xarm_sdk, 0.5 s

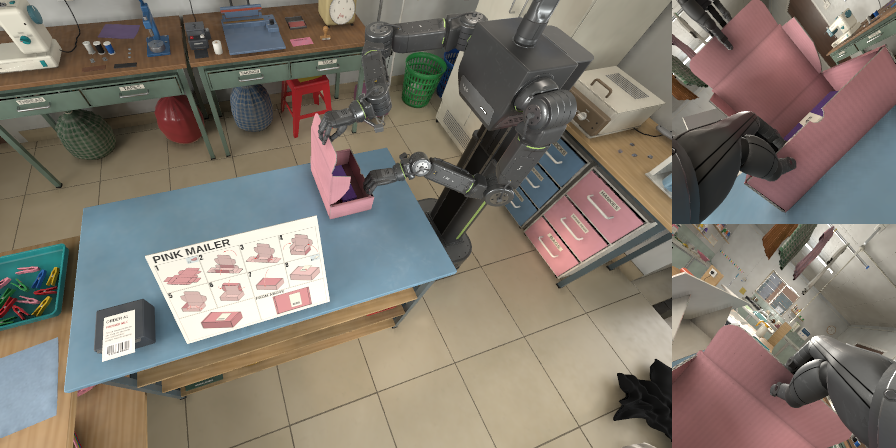R 642 10 1092, 52 3 -85, 85 6 52, 0, tips 13 30 104, 18 40 105, 6 40 103, -10 39 103, -23 41 92. L 488 62 879, 42 -6 -90, -89 13 -43, 0, tips 13 -33 104, 17 -45 105, 3 -43 105, -10 -41 103, -23 -43 92. Base. Camera 870 713 1777, -21 -50 -84, -95 30 6
right.set_servo_cartesian([642.3, 10.0, 1092.2, 148.5, 0.4, 94.1])
right.set_gripper_position(0)
right.move_thumb(13.3, 29.8, 104.3)
right.move_index(17.7, 39.8, 104.7)
right.move_middle(5.8, 40.3, 102.6)
right.move_ring(-9.6, 39.2, 102.6)
right.move_little(-23.4, 41.2, 92.1)
left.set_servo_cartesian([487.5, 61.7, 879.5, -154.6, -0.1, -98.2])
left.set_gripper_position(0)
left.move_thumb(13.0, -33.4, 103.9)
left.move_index(16.8, -44.7, 104.8)
left.move_middle(3.1, -42.5, 105.2)
left.move_ring(-10.0, -41.4, 102.6)
left.move_little(-23.4, -42.7, 92.3)
base.move(0.0, 0.0, 0.0)

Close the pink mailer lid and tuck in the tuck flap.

right.set_servo_cartesian([621.4, 11.0, 1070.0, 124.4, -0.1, 94.2])
right.move_thumb(19.0, 68.1, 80.6)
right.move_index(14.9, 20.6, 94.3)
right.move_middle(4.5, 33.9, 98.9)
right.move_ring(-8.7, 33.1, 99.5)
right.move_little(-21.9, 38.3, 90.9)
left.set_servo_cartesian([487.7, 61.5, 873.1, -154.8, -0.3, -97.8])
left.move_thumb(14.6, -53.0, 95.5)
left.move_index(16.5, -33.7, 100.1)
left.move_middle(4.1, -35.5, 101.9)
left.move_ring(-9.6, -36.4, 100.1)
left.move_little(-21.2, -39.8, 90.3)
